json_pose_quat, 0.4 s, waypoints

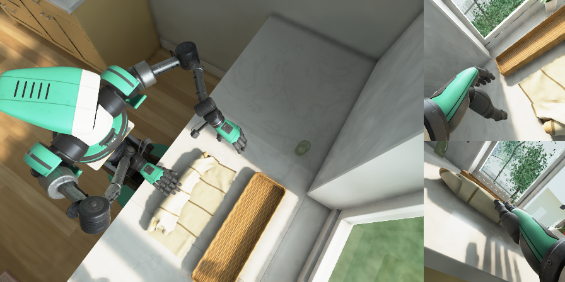R 387 3 909, 52 0 -85, 85 -1 52, 30, tips 56 104 74, 27 144 97, 4 153 101, -18 145 97, -40 123 85. L 555 252 1068, 11 -1 -99, -99 -1 -11, 87, tips 15 4 124, 21 -98 126, 4 -98 125, -12 -97 121, -27 -95 107. Base. Camera 715 -87 2082, -21 29 -93, 83 55 -2
{"right": {"position": [0.387, 0.003, 0.909], "rotation": [0.190, 0.685, 0.677, 0.191], "gripper": 0.030, "thumb": [0.056, 0.104, 0.074], "index": [0.027, 0.144, 0.097], "middle": [0.004, 0.153, 0.101], "ring": [-0.018, 0.145, 0.097], "little": [-0.040, 0.123, 0.085]}, "left": {"position": [0.555, 0.252, 1.068], "rotation": [0.036, -0.710, 0.702, -0.041], "gripper": 0.087, "thumb": [0.015, 0.004, 0.124], "index": [0.021, -0.098, 0.126], "middle": [0.004, -0.098, 0.125], "ring": [-0.012, -0.097, 0.121], "little": [-0.027, -0.095, 0.107]}, "base": [0.000, 0.000, 0.000]}

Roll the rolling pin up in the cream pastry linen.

{"right": {"position": [0.394, 0.002, 0.903], "rotation": [0.177, 0.688, 0.680, 0.180], "gripper": 0.027, "thumb": [0.057, 0.104, 0.074], "index": [0.027, 0.137, 0.103], "ring": [-0.017, 0.138, 0.105]}, "left": {"ring": [-0.012, -0.097, 0.122], "little": [-0.028, -0.098, 0.105]}}
